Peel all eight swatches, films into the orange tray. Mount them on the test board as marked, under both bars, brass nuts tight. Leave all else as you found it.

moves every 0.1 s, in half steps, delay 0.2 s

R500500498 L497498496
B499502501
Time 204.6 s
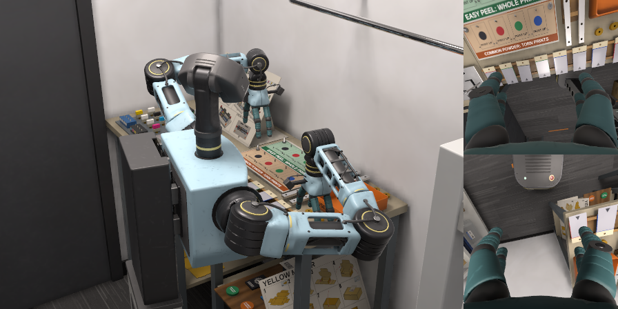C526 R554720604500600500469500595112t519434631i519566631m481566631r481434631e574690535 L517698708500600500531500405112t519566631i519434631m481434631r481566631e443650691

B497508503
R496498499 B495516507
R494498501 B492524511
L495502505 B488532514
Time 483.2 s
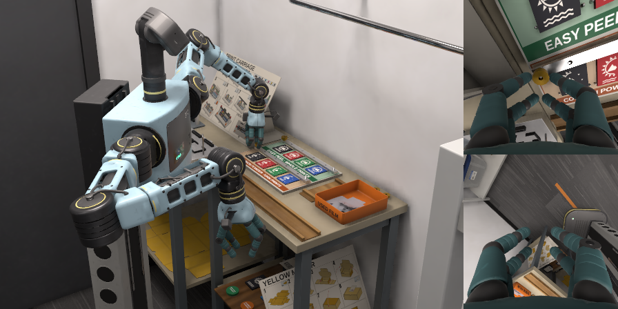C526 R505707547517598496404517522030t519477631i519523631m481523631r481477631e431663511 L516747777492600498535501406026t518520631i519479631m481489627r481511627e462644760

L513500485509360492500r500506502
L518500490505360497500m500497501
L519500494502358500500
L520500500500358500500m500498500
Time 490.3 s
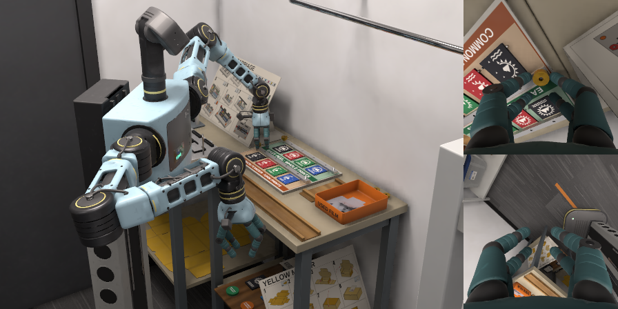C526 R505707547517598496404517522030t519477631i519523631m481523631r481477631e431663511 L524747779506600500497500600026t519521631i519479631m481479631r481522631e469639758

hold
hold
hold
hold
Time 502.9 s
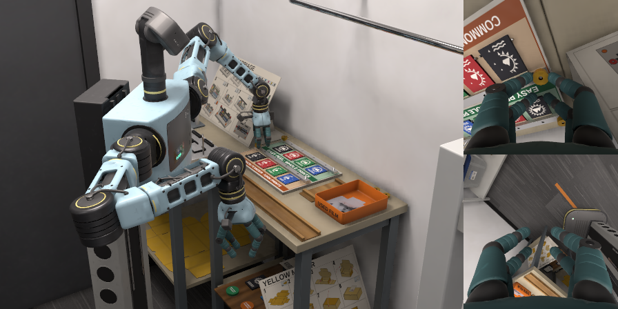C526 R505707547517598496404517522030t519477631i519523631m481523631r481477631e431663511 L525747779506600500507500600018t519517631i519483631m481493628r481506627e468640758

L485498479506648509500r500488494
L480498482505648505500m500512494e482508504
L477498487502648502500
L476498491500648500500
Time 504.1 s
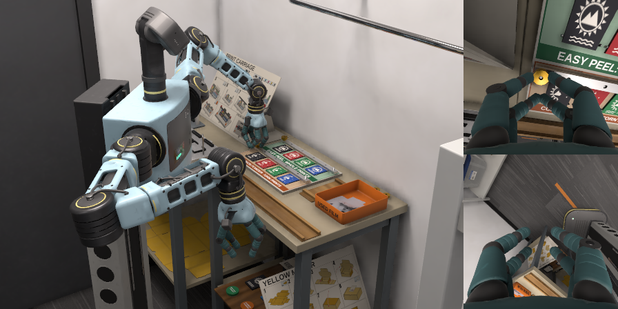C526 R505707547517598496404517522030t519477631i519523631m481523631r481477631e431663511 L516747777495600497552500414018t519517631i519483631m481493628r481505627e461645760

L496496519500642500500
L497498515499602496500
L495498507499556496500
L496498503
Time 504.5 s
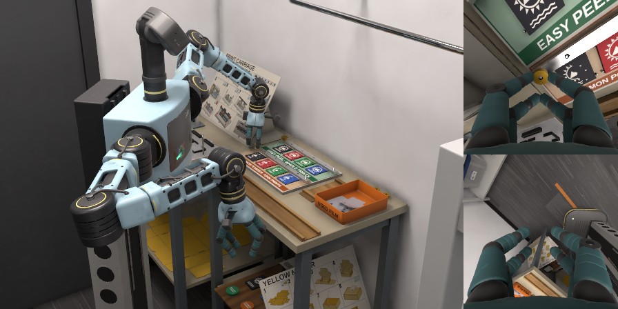C526 R505707547517598496404517522030t519477631i519523631m481523631r481477631e431663511 L516747780492600502476500403018t519516631i519483631m481493627r481505627e461646760

hold
hold
hold
Lt500493498i500511496m500505498r500496498
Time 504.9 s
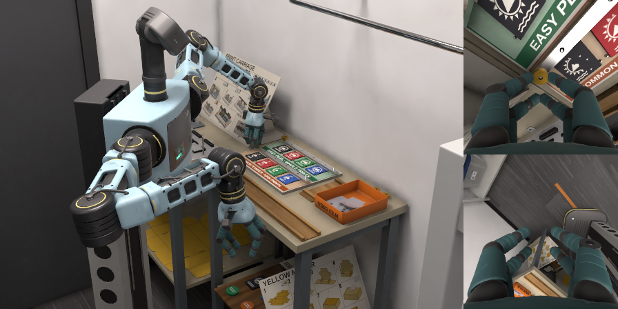C526 R505707547517598496404517522030t519477631i519523631m481523631r481477631e430663511 L516747780493600502467500406018t519517631i519483631m481493628r481505627e461646760

L496498499500494500500t500499500i500500499m500499500r500499500
L495496497501474504500t500502500i500498500m500498500r500502500
L496496493501450506500t500504500i500496500m500496500r500504500
L497498486501414504500t500504500i500496500m500496500r500505500
L498500482502386498500t500503500i500498500m500497500
L502500479503368493500t500501500m500494502r500509502e493490497
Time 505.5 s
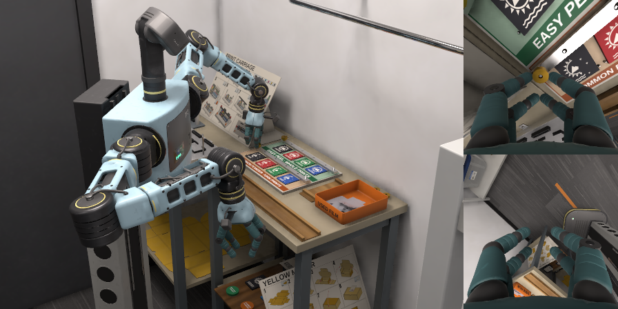C526 R505707547517598496404517522030t519477631i519523631m481523631r481477631e431663511 L515746779490599500490499401026t519520631i519479631m481489628r481508628e462646760

L504500479506362489500t499500500m500493503r500510503e489486496
L508500480508360488500m500492503r500509503e489482494
L510500481510358488500r500506502
L515500485509358492500
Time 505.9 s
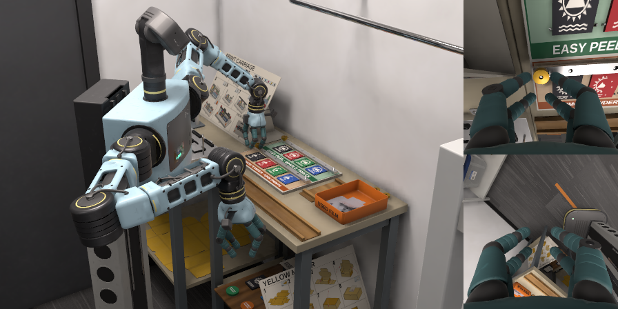C526 R505707547517598496404517522030t519477631i519523631m481523631r481477631e431663511 L516747776496600498561501421028t519521631i519478631m481483630r481518630e461644760

L518498490505358497500m500498500r500502500
L519500494502358500500
L522500499500358500500r500501500
L521500504500358500500e518502500
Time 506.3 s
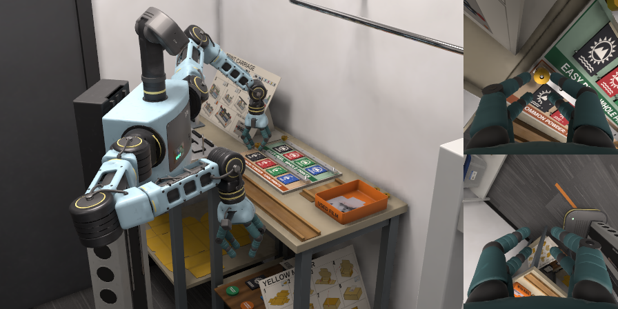C526 R505707547517598496404517522030t519477631i519523631m481523631r481477631e431663511 L519747774500600500600500490028t518521631i519478631m481479631r481521631e464642759

L520498506500366498500
L511498506500402500500
hold
L500498500500480500500
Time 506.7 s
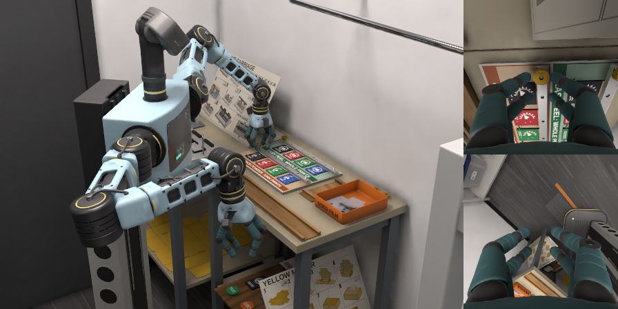C526 R505707547517598496404517522030t519477631i519523631m481523631r481477631e431663511 L523747775500600500580500561028t518521631i519478631m481479631r481521631e467642759

hold
hold
hold
L498500500t500495500i500511500m500505500r500495500
L498500500500502500500
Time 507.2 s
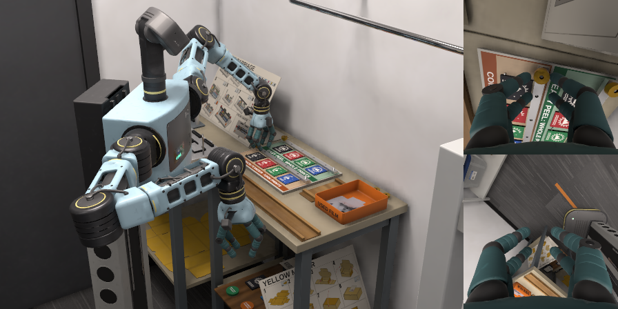C526 R505707547517598496404517522030t519477631i519523631m481523631r481477631e431663511 L523747775500600500574500567028t518521631i519478631m481479631r481521631e467642759

Lt500495500i500506500r500495500
L498498498500502500500t500501500i500500499m500505500r500495500
L498500498500502500500m500505500r500495500
L496500499500510500500t500498499i500504499m500502500r500498500
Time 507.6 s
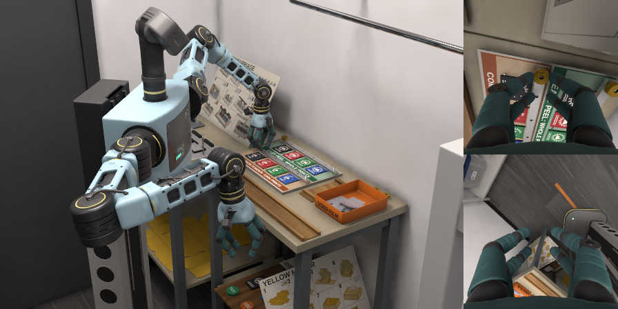C526 R505707547517598496404517522030t519477631i519523631m481523631r481477631e431663511 L523747775500600500574500567021t518519632i519482632m481484631r481516631e467642759

L491500496500544500500t500486495i500520492m500515493r500485493
L486498493500584498500t500475489i500535481m500529483r500471483
L480498494500614498500t500469483i500543470m500536473r500464473
L478498494500622500500m500529478r500470477
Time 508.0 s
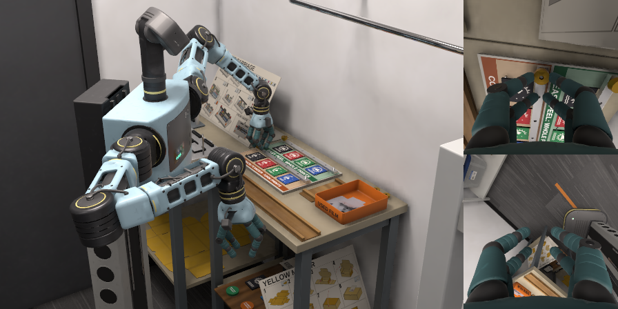C526 R505707547517598496404517522030t519477631i519523631m481523631r481477631e431663511 L523747775500600500582501557018t519518631i519484631m481493628r481507628e467642759

L481498496500606500500m500529478
L484498499500584500500t500471484i500543469
L486498501500566500500e484504501
L488498501500558500500
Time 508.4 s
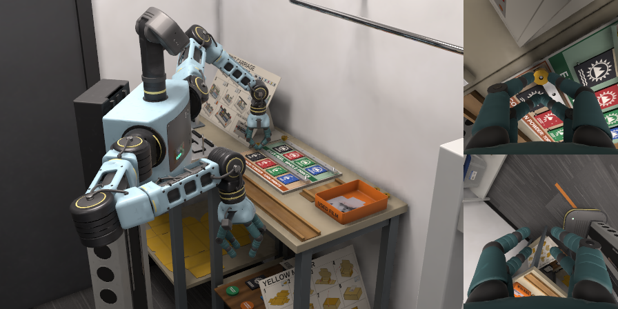C526 R505707547517598496404517522030t519477631i519523631m481523631r481477631e431663511 L520747774500600500600500491016t519517630i519484631m481495627r481505627e464642759

L488498502500556500500
L488498502500556498500
L488496502498556500500
L491496504498556500500
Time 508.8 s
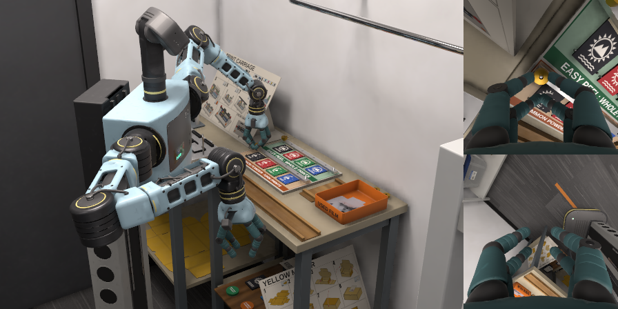C526 R505707547517598496404517522030t519477631i519523631m481523631r481477631e431663511 L518747775500600500591500459016t520517630i519484631m481495627r481505627e462642759

L491496504496556503500
L491496506496554503500
L493496504496544503500
L495496503498532500500
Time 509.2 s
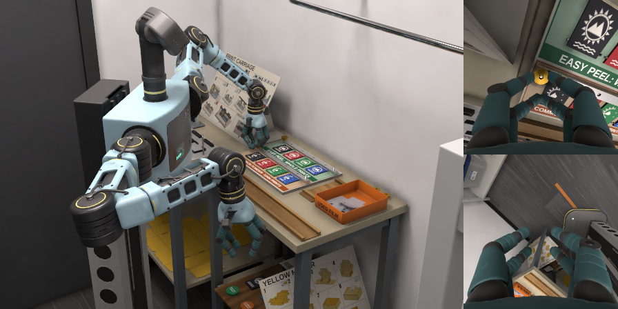C526 R505707547517598496404517522030t519477631i519523631m481523631r481477631e431663511 L517747775498600498575500433016t520517630i519484631m481495627r481505627e461643759

L498498498502492500500
hold
hold
L498498498i501543469
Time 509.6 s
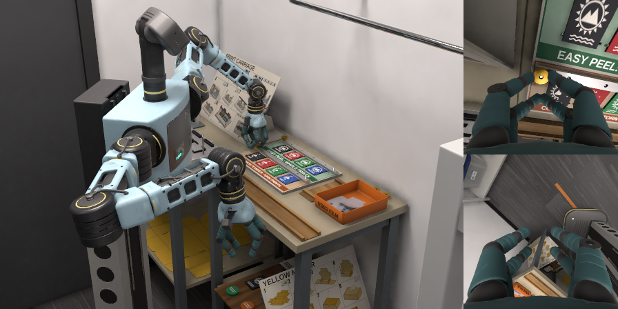C526 R505707547517598496404517522030t519477631i519523631m481523631r481477631e431663511 L517747776497600498570500428016t521517630i519484631m481495627r481505627e461643759

Li502543469
L496498501498506498500i502543469
L494498501496522499500t498471485i502543469
L495498503496538501500i502543469
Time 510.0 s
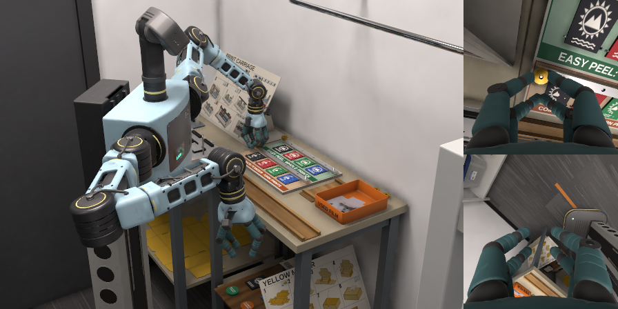C526 R505707547517598496404517522030t519477631i519523631m481523631r481477631e431663511 L517747775497600498573501431016t520517630i519484631m481495627r481505627e461643759

L493498506496550503500i502543469
L493498506496548503500i502543469
L495498503498536502500i502543469
Li502543469
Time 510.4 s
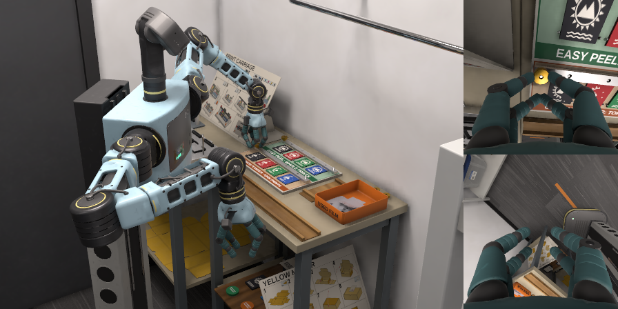C526 R505707547517598496404517522030t519477631i519523631m481523631r481477631e431663511 L516747776496600497558500419016t520517630i519484631m481495627r481505627e461644760

Li502543469
Li503543469
Li503543469
Lt498473486i502540473m500527480r500473480
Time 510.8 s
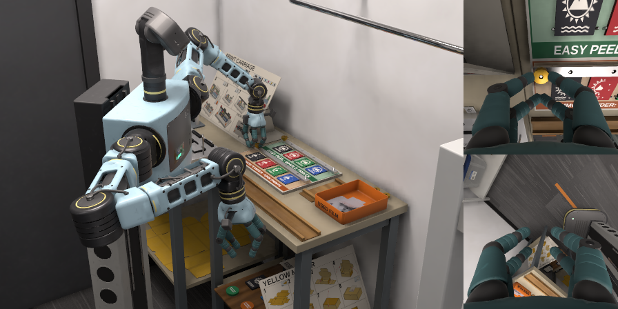C526 R505707547517598496404517522030t519477631i519523631m481523631r481477631e431663511 L516747777495600497550500413017t520517630i519484631m481495627r481505627e462644760

Lt499487495i502521491m500513493r500487493
L498498498500502500500t500501500i500499500m500499500r500501500
Lt500503500i500497500m500497500r500503500
Lt500504500i500496500m500496500r500504500
Lt499506500i500494499m500490501r500511501
Lt498506500m500488502r500512502
L502482491t498501501i500497500m500489503r500511503
